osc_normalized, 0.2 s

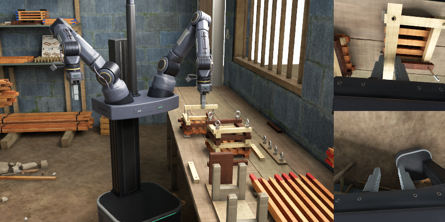R 241 -467 282, 0 0 -100, -99 16 0, 38. L 413 178 177, 0 0 -100, -86 50 0, 21. Base. Camera 1863 -1065 670, -79 55 -27, 57 82 -1

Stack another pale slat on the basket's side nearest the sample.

[0.000, 0.000, 0.000, 0.000, 0.000, 0.000, 0.31, 0.002, -0.004, -0.035, 0.000, 0.000, 0.000, 1.00, 0.000, 0.000, 0.000]
